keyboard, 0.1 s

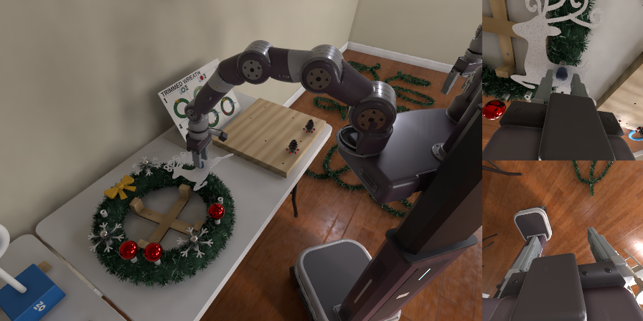R 860 586 1020, 0 100 0, 96 0 28, 94. L -148 746 769, -4 100 -2, 39 3 92, 37. Base. Camera 1652, 0 70 72, 100 0 0

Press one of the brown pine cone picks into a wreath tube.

L> d14 r7 w7 e1 z21
